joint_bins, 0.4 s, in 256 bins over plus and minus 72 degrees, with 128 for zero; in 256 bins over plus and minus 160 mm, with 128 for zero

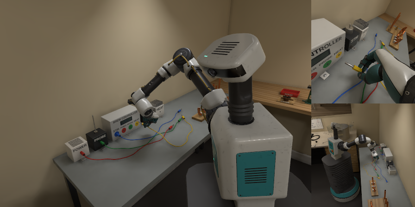R joints -23 130 106 -101 72 -22, 406 -491 83, 26 -16 -95, -43 -90 4, 7, tips 15 34 124, 24 58 125, 6 55 126, -10 42 56, -22 41 51. Torso joints 227. Base. Camera 226 501 661, 11 -91 -40, -99 -10 -4

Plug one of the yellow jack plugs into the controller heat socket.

128 109 96 161 127 89 0 128 128 128 128 128 128 128 128 128 128 128 128 128 128 128 128 128 128 128
